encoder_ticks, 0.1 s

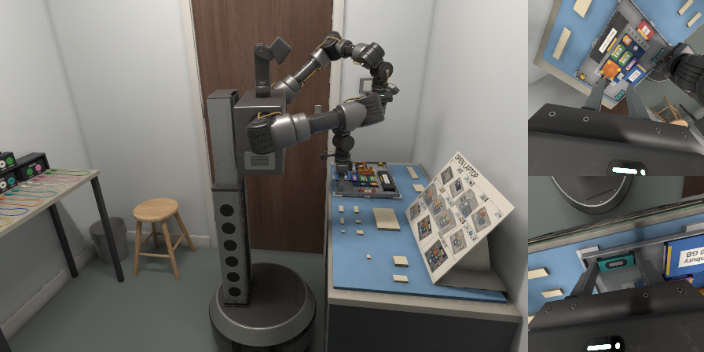R joints 101 -12 -112 104 -64 4 29, 381 53 845, 0 0 -100, 6 100 0, 67. L joints 134 14 -121 91 -72 42 93, 537 161 1123, 0 1 -100, -93 -37 0, 38. Torso joints 690. Base. Camera 191 -1345 1509, -10 91 -40, 99 9 -4
3192,1914,769,3237,1325,2096,2377,67,3574,2213,670,3085,1231,2523,3106,38,690,0,0,2048

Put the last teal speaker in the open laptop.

3208,1919,783,3246,1318,2110,2382,67,3574,2213,670,3086,1231,2522,3106,38,690,0,0,2048
